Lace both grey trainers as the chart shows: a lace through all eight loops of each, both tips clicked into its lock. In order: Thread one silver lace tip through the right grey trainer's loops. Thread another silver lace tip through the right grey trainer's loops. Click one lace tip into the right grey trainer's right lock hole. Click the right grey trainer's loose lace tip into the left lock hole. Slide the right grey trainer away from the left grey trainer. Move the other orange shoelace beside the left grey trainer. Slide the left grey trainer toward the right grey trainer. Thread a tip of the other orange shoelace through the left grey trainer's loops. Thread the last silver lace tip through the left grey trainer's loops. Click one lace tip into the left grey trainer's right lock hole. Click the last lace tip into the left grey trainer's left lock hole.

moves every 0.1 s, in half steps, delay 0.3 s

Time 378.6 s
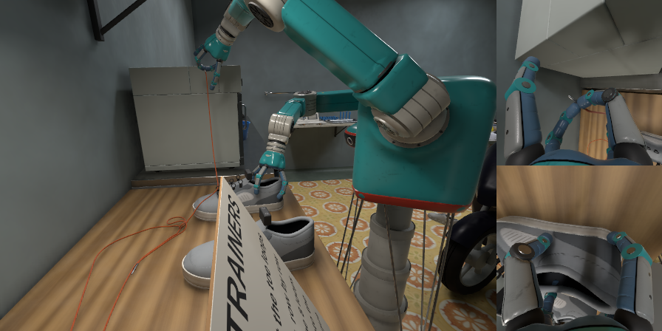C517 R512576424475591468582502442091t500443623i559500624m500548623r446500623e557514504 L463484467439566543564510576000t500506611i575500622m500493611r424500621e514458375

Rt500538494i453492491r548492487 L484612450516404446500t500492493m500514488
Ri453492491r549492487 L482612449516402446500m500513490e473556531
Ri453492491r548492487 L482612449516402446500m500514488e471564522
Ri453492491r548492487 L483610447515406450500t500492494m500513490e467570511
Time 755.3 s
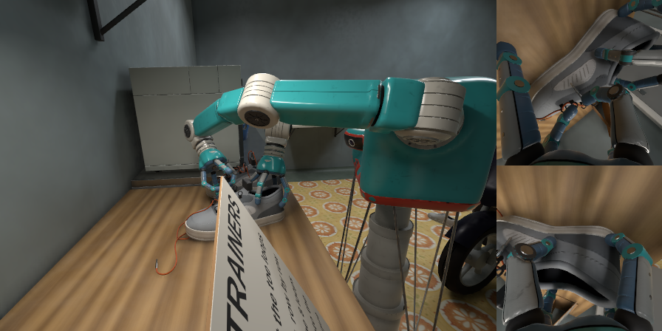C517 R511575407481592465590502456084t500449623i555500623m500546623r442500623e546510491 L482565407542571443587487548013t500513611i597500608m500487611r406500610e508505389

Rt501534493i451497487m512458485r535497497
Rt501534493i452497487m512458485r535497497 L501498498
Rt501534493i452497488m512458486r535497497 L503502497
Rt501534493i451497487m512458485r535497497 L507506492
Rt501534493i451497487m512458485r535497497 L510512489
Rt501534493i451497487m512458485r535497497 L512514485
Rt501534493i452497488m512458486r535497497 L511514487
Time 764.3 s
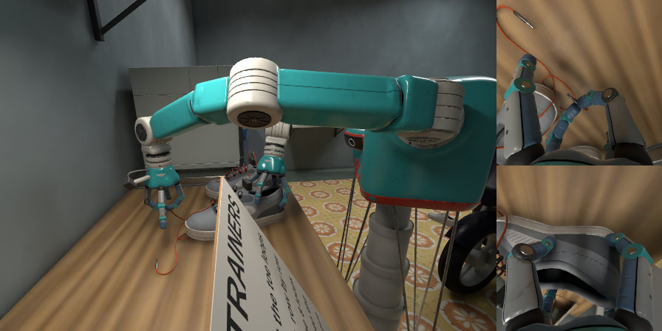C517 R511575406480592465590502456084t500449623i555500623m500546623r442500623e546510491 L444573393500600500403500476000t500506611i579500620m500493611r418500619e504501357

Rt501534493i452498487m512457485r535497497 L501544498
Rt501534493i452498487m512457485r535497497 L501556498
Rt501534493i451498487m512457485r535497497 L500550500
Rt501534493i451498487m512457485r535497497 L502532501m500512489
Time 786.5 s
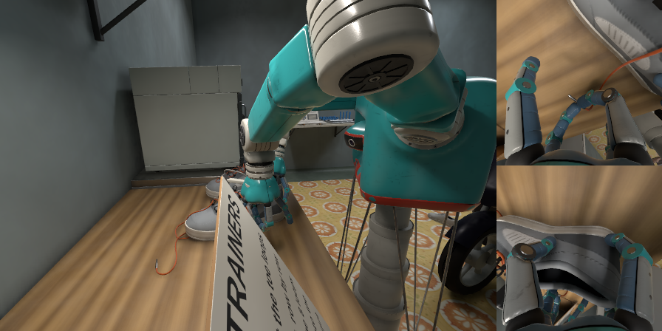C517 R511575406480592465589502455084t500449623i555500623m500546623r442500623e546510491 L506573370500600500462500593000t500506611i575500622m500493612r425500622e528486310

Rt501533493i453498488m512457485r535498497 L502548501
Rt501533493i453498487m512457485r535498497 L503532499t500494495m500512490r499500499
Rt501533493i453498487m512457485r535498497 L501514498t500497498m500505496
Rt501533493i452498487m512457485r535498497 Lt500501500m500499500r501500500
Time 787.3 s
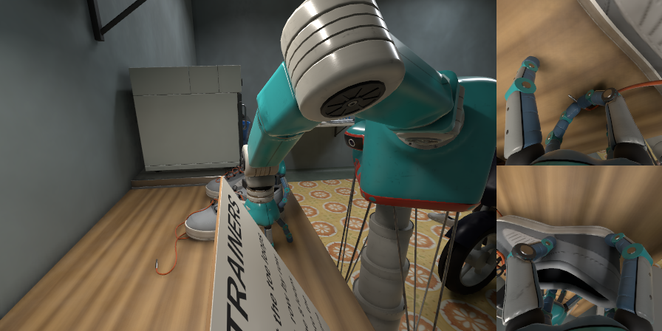C517 R511575407480592465589502455084t500449623i555500623m500546623r442500623e546510491 L506587370500600500462500593000t500506612i576500621m500493612r424500621e523492313

Rt501533493i453498487m512457485r535498497 Li511500494m500495500r487500492
Rt501533493i453498488m512457485r535498497 Li519500488r485500490
Rt501533493i453498488m512457485r535498497 Li513500491r486500490
Rt501533493i453498488m512457485r535498497 L502496501i511500492r490500492
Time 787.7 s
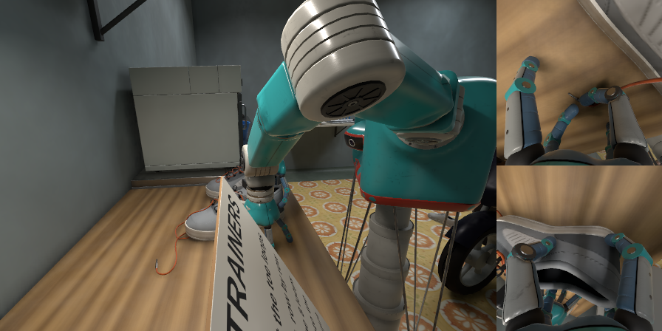C517 R511575407480592465589502455084t500449623i555500623m500546623r442500623e546510491 L506587370500600500462500593012t500513612i578500620m500487611r421500621e523492313

Rt501533493i453498487m512457485r535498497 L502482501i505500496r495500496
Rt501533493i453498487m512457485r535498497 L500464500e510478495
Rt501533493i453498487m512457485r535498497 L500452500r499500499
Rt501533493i452498487m512457485r535498497 L500452500
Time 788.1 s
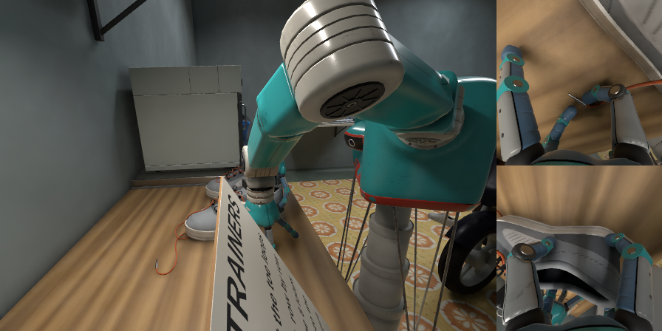C517 R511575406480592465589502455084t500449623i555500623m500546623r442500623e546510491 L506587370500600500462500592016t500515612i595500610m500485612r405500609e523492313

Rt501533493i453498487m512457485r535498497 L500468500
Rt501533493i453498488m512457485r535498497 L500486500
Rt501533493i453498488m512457485r535498497 Lr498500498
Rt501533493i453498487m512457485r535498497
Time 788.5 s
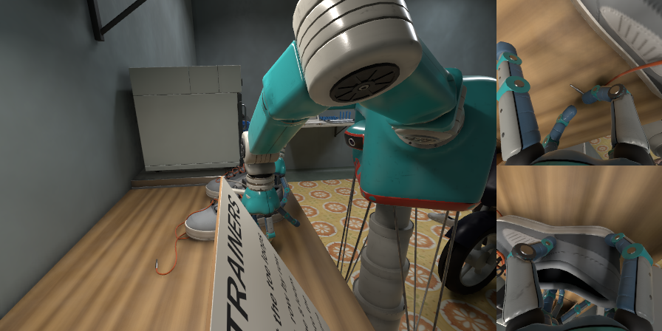C517 R511575407480592465589502455084t500449623i555500623m500546623r442500623e546510491 L506578370500600500462500593016t500515612i597500608m500485612r405500610e526488311

Rt501533493i453498487m512457485r535498497
Rt501533493i453498487m512457485r535498497
Rt501533493i453498487m512457485r535498497
Rt501533493i453498487m512457485r535498497
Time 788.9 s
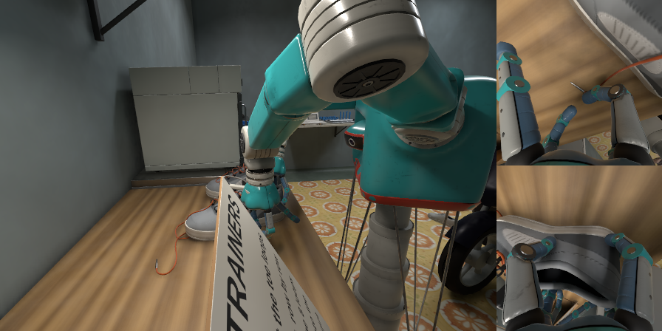C517 R511575407480592465589502455084t500449623i555500623m500546623r442500623e546510491 L506577370500600500462500593016t500515612i597500608m500485612r405500610e526487311

Rt501533493i453498487m512457485r535498497
Rt501533493i453498487m512457485r535498497
Rt501533493i453498487m512457485r535498497
Rt501533493i453498487m512457485r535498497
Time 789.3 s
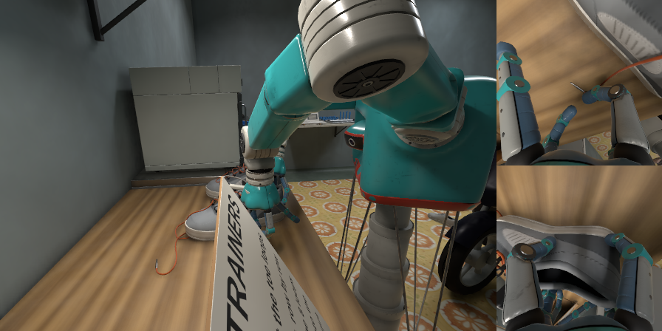C517 R511575407480592465589502455084t500449623i555500623m500546623r442500623e546510491 L506577370500600500462500593016t500515612i597500608m500485612r405500610e526487311

Rt501533493i453498487m512457485r535498497
Rt501533493i453498487m512457485r535498497
Rt501533493i453498487m512457485r535498497
Rt501533493i453498487m512457485r535498497
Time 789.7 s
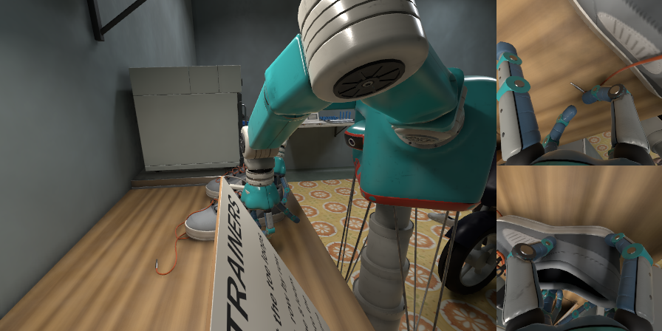C517 R511575407480592465589502455084t500449623i555500623m500546623r442500623e546510491 L506577370500600500462500593016t500515612i597500608m500485612r405500610e526487311

Rt501533493i453498487m512457485r535498497
Rt501533493i453498487m512457485r535498497
Rt501533493i453498487m512457485r535498497
Rt501533493i453498487m512457485r535498497
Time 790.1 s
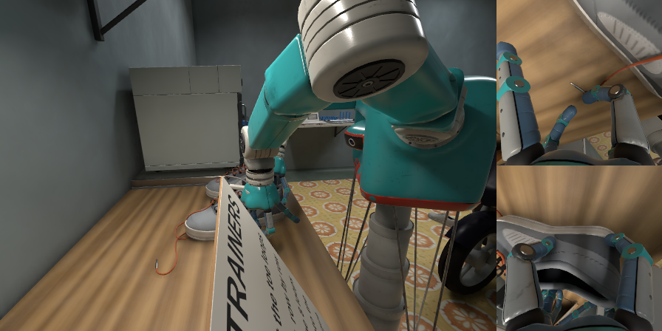C517 R511575407480592465589502455084t500449623i555500623m500546623r442500623e546510491 L506577370500600500462500593016t500515612i597500608m500485612r405500610e526487311

Rt501533493i453498487m512457485r535498497
Rt501533493i453498487m512457485r535498497
Rt501533493i453498487m512457485r535498497
Rt501533493i453498487m512457485r535498497
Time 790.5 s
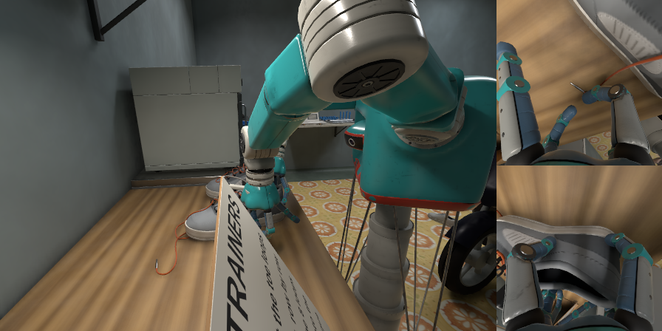C517 R511575407480592465589502455084t500449623i555500623m500546623r442500623e546510491 L506577370500600500462500593016t500515612i597500608m500485612r405500610e526487311

Rt501533493i453498487m512457485r535498497
Rt501533493i453498487m512457485r535498497
Rt501533493i453498487m512457485r535498497 L499494497
Rt501533493i453498487m512457485r535498497 L493480495
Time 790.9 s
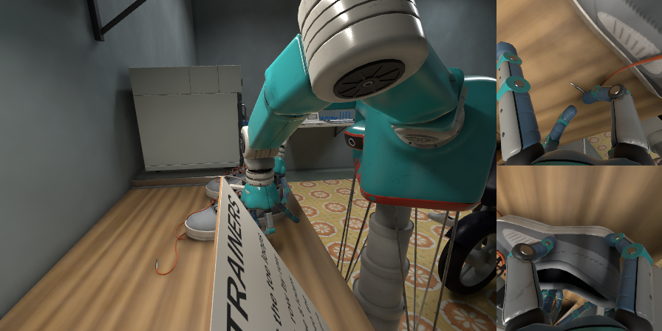C517 R511575407480592465589502455084t500449623i555500623m500546623r442500623e546510491 L506577370500600500462500593016t500515612i597500608m500485612r405500610e526487311

Rt501533493i453498487m512457485r535498497 L486460493
Rt501533493i453498488m512457485r535498497 L472436488500502500500
Rt501533493i453498487m512457485r535498497 L459424483500512500500
Rt501533493i453498487m512457485r535498497 L440436478500532500500
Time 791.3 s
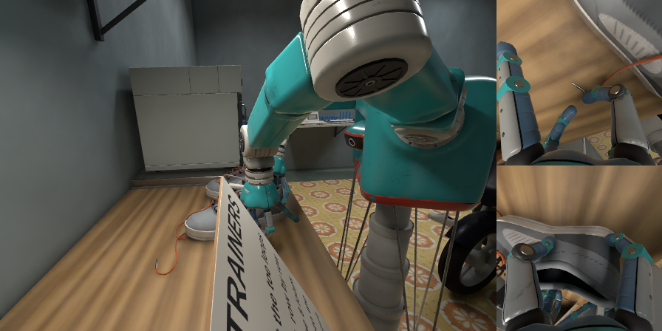C517 R511575406480592465589502455084t500449623i555500623m500546623r442500623e546510491 L505576370500600500462500593016t500515612i597500608m500485612r405500610e527487311

Rt501533493i453498487m512457485r535498497 L420456473498556499500
Rt501533493i453498487m512457485r535498497 L406478470498576499500
Rt501533493i454498488m512457485r535498497 L399492468500590500500e471506528
Rt501533493i453498487m512457485r535498497 L395500466500596500500
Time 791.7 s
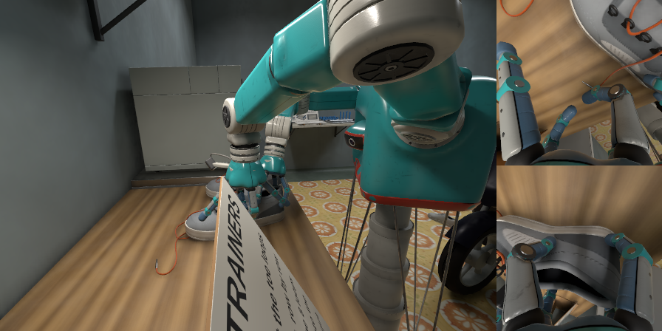C517 R511575407480592465589502455084t500449623i555500623m500546623r442500623e546510491 L496562367500600500473500596016t500515612i596500608m500485612r405500610e531484308

Rt501533493i453498488m512457485r535498497 L393498468500598500500
Rt501533493i453498487m512457485r535498497 L395500468500598500500
Rt501533493i453498487m512457485r535498497 L396502469500594500500
Rt501533493i453498488m512457485r535498497 L408514471499584502500
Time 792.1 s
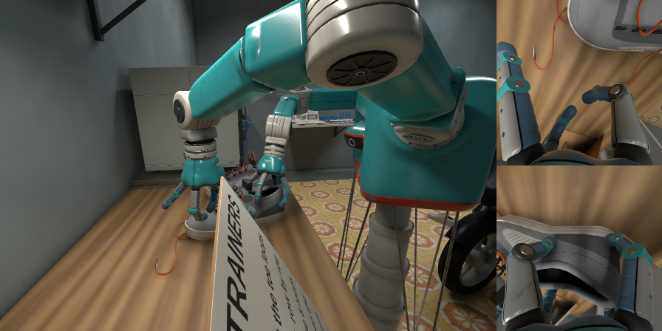C517 R511575407480592465589502455084t500449623i555500623m500546623r442500623e546510491 L472559359500600500542500591016t500515612i596500608m500485612r405500610e523487315

Rt501533493i453498487m512457485r535498497 L426532475499570502500
Rt501533493i453498487m512457485r535498497 L455560484499542502500
Rt501533493i453498487m512457485r535498497 L479574493499520502500
Rt501533493i453498487m512457485r535498497 L495562496e489524513
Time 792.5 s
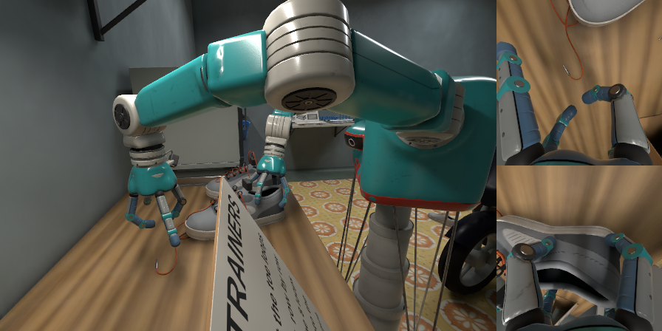C517 R511575407480592465589502455084t500449623i555500623m500546623r442500623e546510491 L451562353501600500588499547016t500515612i597500608m500485612r405500610e514495325

Rt501533493i453498488m512457485r535498497 L501538498e493512508
Rt501533493i454498488m512457485r535498497 L500514500e500508500
Rt501533493i452498487m512457485r535498497 L502502501500500500500e501506498
Rt501533493i454498488m512457485r535498497
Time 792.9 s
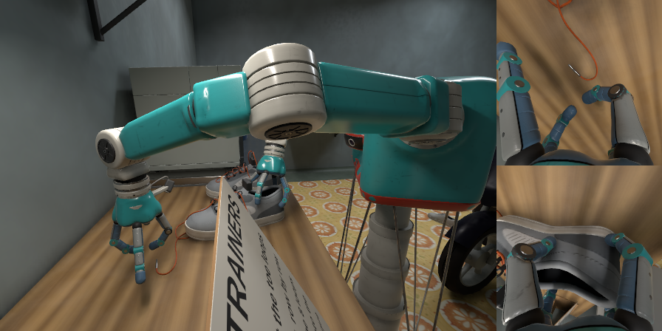C517 R511575407480592465589502455084t500449623i555500623m500546623r442500623e546510491 L447576352500600500594500534016t500515612i596500608m500485612r405500610e511501328

Rt501533493i453498487m512457485r535498497
Rt501533493i453498487m512457485r535498497 L501498498
Rt501533493i453498487m512457485r535498497
Rt501533493i453498488m512457485r535498497
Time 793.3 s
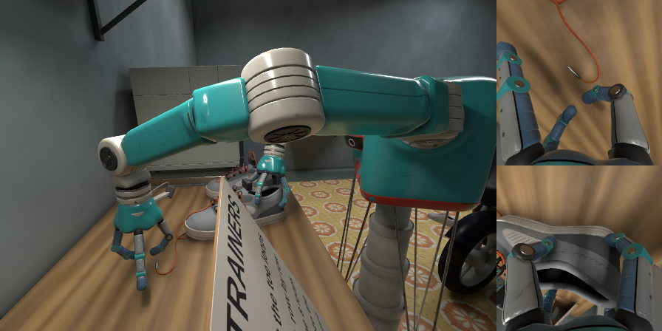C517 R511575407480592465589502455084t500449623i555500623m500546623r442500623e546510491 L447577352500600500594500534016t500515612i596500608m500485612r405500610e511502328

Rt501533493i453498488m512457485r535498497
Rt501533493i453498487m512457485r535498497 L501502503
Rt501533493i453498487m512457485r535498497 L504508506
Rt501533493i453498487m512457485r535498497 L507520511500502500500
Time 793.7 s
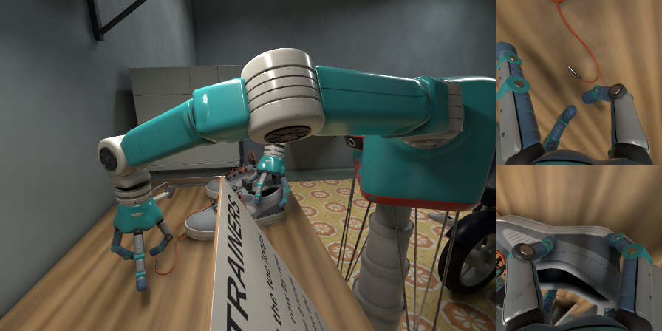C517 R511575407480592465589502455084t500449623i555500623m500546623r442500623e546510491 L446577352500600500594500534016t500515612i596500608m500485612r405500610e511502328

Rt501533493i453498487m512457485r535498497 L510534519
Rt501533493i453498487m512457485r535498497 L509542522
Rt501533493i454498488m512457485r535498497 L507540515
Rt501533493i453498487m512457485r535498497 L505534508
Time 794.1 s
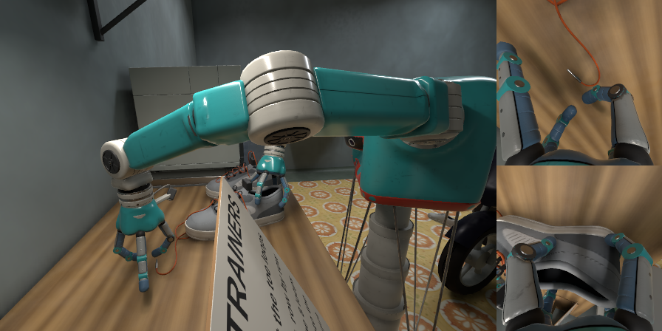C517 R511575407480592465589502455084t500449623i555500623m500546623r442500623e546510491 L447580354500600500594500533016t500515612i596500608m500485612r405500610e511504329

Rt501533493i453498487m512457485r535498497 L503520503
Rt501533493i453498487m512457485r535498497 L502508501
Rt501533493i452498487m512457485r535498497 L502504501500502500500
Rt501533493i453498487m512457485r535498497
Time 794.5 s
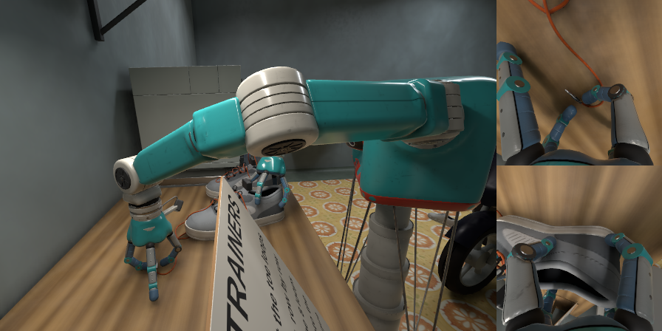C517 R511575407480592465589502455084t500449623i555500623m500546623r442500623e546510491 L449588357500600500594500533016t500515612i596500608m500485612r405500610e510507330

Rt501533493i454498488m512457485r535498497
Rt501533493i453498487m512457485r535498497
Rt501533493i453498487m512457485r535498497 Lt500496500m500505500
Rt501533493i453498487m512457485r535498497
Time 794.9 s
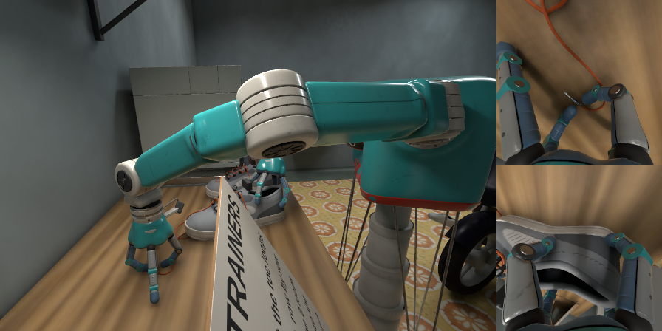C517 R511575407480592465589502455084t500449623i555500623m500546623r442500623e546510491 L449589357500600500594500533015t500514611i596500608m500486611r405500610e510507330

Rt501533493i453498487m512457485r535498497 Lt500496500
Rt501533493i453498487m512457485r535498497 Lt500496501m500504501
Rt501533493i453498487m512457485r535498497 Lm500504501
Rt501533493i453498487m512457485r535498497 Lt500496501m500504501
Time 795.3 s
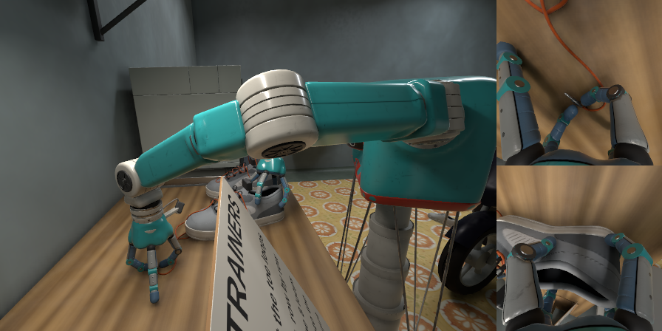C517 R511575407480592465589502455084t500449623i555500623m500546623r442500623e546510491 L449589357500600500594500533008t500511610i596500608m500490610r405500610e510508330

Rt501533493i453498487m512457485r535498497 Lt500499499m500503498r499500499
Rt501533493i453498487m512457485r535498497 Lt500498498i498500501m500504497
Rt501533493i453498488m512457485r535498497 L503502499t500497497i498500502m500506496r501500500
Rt501533493i453498488m512457485r535498497 L503496499t500496499i498500502m500505498
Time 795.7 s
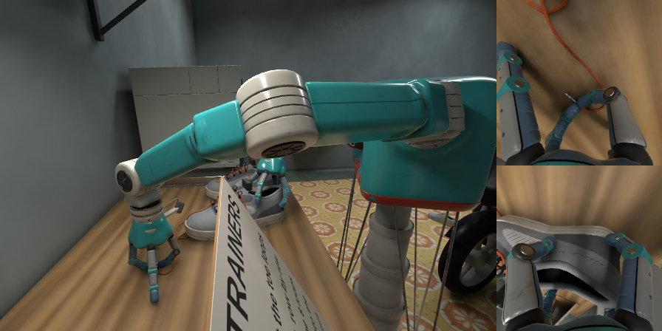C517 R511575407480592465589502455084t500449623i555500623m500546623r442500623e546510491 L448589357500600500594500533001t500507611i596500608m500493611r405500610e510507330

Rt501533493i453498487m512457485r535498497 L501490498i496500503
Rt501533493i453498488m512457485r535498497 L501484498i498500502m500505497r499500499
Rt501533493i453498488m512457485r535498497 L500478500
Rt501533493i453498487m512457485r535498497 L500472500t500496497i498500502m500508495r498500498
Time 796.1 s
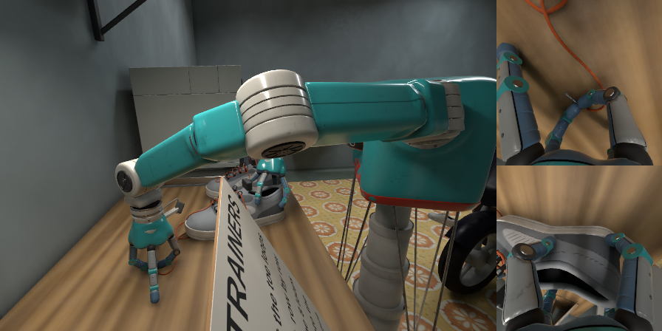C517 R511575407480592465589502455084t500449623i555500623m500546623r442500623e546510491 L449589357500600500595500533000t500507611i595500610m500493611r408500612e510507330

Rt501533493i453498487m512457485r535498497 L500466500t500495496i499500501m500509494
Rt501533493i453498487m512457485r535498497 L502464501
Rt501533493i453498488m512457485r535498497 L502470501t500494495m500510492r498500498
Rt501533493i453498487m512457485r535498497 L501482498
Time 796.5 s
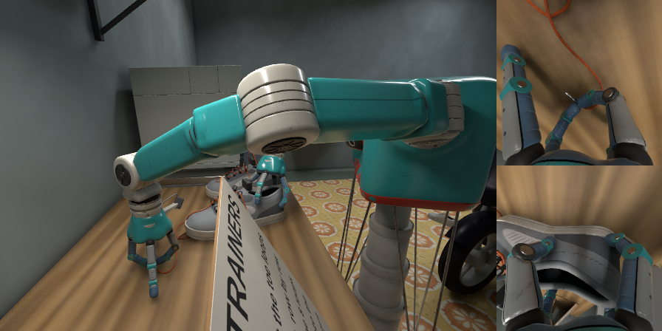C517 R511575407480592465589502455084t500449623i555500623m500546623r442500623e546510491 L449584357500600500595500533000t500506611i592500612m500493611r410500614e510505329

Rt501533493i453498487m512457485r535498497 Lt500493494i499500501m500512491r498500498
Rt501533493i453498487m512457485r535498497
Rt501533493i454498488m512457485r535498497 Lt500492493m500513489r497500498
Rt501533493i453498487m512457485r535498497 L502494501500492500500
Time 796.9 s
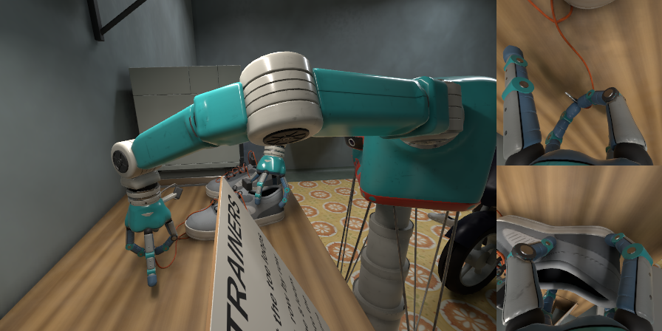C517 R511575407480592465589502455084t500449623i555500623m500546623r442500623e546510491 L449579357500600500595500533000t500506611i592500612m500493611r412500615e511503328

Rt501533493i453498487m512457485r535498497 L503484503500478500500t500491493i499500501m500515488r497500498e501486503
Rt501533493i453498488m512457485r535498497 L502468507500458500500e503478503
Rt501533493i454498488m512457485r535498497 L502448511499430502500t500490491m500516486r501500500e503468503
Rt501533493i453498487m512457485r535498497 L505436517499408502500e508460503
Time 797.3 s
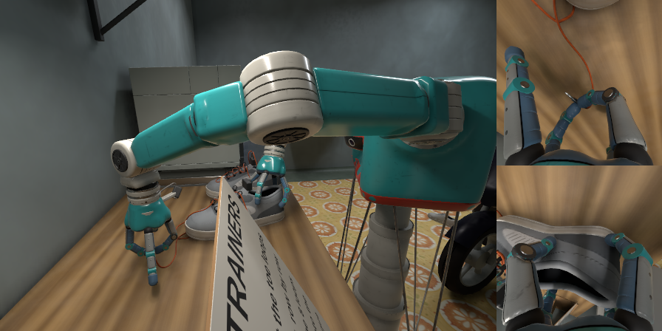C517 R511575406480592465589502455084t500449623i555500623m500546623r442500623e546510491 L449578357500600500592500539000t500506611i591500613m500493611r410500614e511501329

Rt501533493i452498487m512457485r535498497 L508432520500398500500t500489490i499500501m500517484r501500501e506460506
Rt501533493i454498488m512457485r535498497 L506438530500394500500t500488490i498500501m500518484r505500503e504466512
Rt501533493i453498487m512457485r535498497 L504450542499392502500e498468523
Rt501533493i453498487m512457485r535498497 L503462556499392502500t500488489i499500501m500519482r503500502e494472534
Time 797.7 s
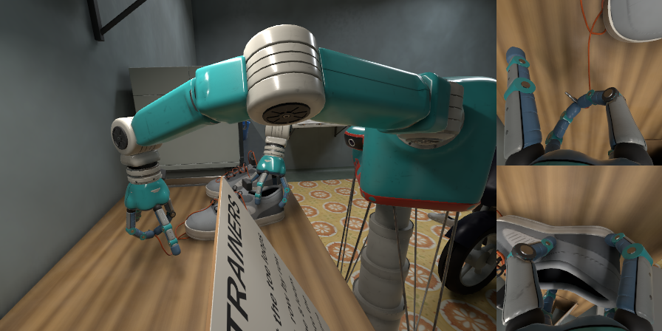C517 R511575407480592465589502455084t500449623i555500623m500546623r442500623e546510491 L450566361500600500552500585000t500506611i590500614m500493611r411500614e512494330

Rt501533493i453498487m512457485r535498497 L503470567499392502500t500487488i496500503m500520481r503500502
Rt501533493i454498488m512457485r535498497 L502476571500392500500
Rt501533493i453498487m512457485r535498497 L502478571502392501500t500486487i498500501m500521479
Rt501533493i453498487m512457485r535498497 L507482569501394498500
